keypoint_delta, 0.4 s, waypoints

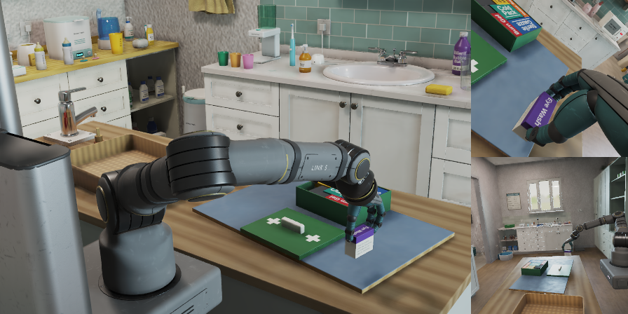R 229 550 1067, -11 99 11, 74 0 67, 52, tips 13 7 105, 18 72 105, 3 72 105. Base. Camera 657, -1 34 94, 100 3 0

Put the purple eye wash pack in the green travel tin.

R486466586511501510490500490t500505500i500498500m500497500
